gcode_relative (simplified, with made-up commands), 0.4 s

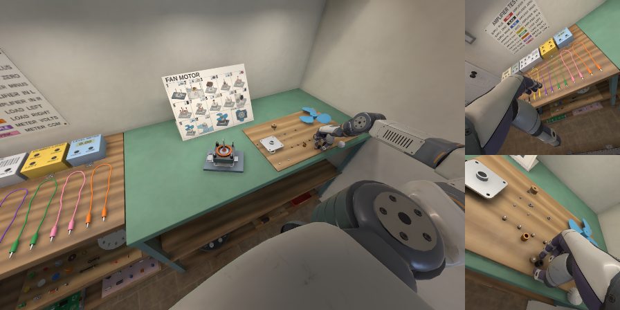R 306 -699 25, 0 0 -100, 96 -27 0, 11, tips 15 28 124, 15 65 125, 6 43 74, -10 40 66, -21 39 59. L 380 400 304, 0 0 -100, -100 0 0, 96, tips 15 12 123, 21 -106 124, 4 -106 125, -13 -107 122, -28 -104 102. Base. Camera 115 -47 533, 55 -40 -73, -59 -81 0

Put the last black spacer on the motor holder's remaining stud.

T1 G91 G1 X0.0 Y0.0 Z0.0 A0.0 B0.0 C0.0 S4.1
T1 M100 (thumb) -0.1 6.1 0.1
T1 M100 (index) 0.2 -5.6 0.1
